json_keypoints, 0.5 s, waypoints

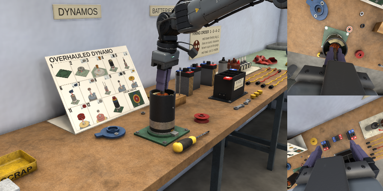R 467 -322 383, 42 -7 -91, -17 -99 0, 94. L 262 237 178, 13 1 -99, 13 -99 0, 14. Base. Camera -309 937 427, 65 -70 -30, -73 -68 -1
{"right": {"points": [417.2, -312.8, 491.6, 476.9, -265.3, 382.9, 457.5, -377.7, 382.9]}, "left": {"points": [246.4, 235.0, 296.5, 263.8, 219.4, 177.6, 259.4, 253.6, 177.4]}, "base": [0.0, 0.0, 0.000]}

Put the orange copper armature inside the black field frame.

{"right": {"points": [417.4, -312.5, 491.7, 477.2, -264.9, 382.9, 457.8, -377.3, 383.0]}, "left": {"points": [245.2, 234.3, 296.3, 264.8, 212.8, 177.5, 259.3, 259.5, 177.4]}, "base": [0.2, 0.1, -0.001]}
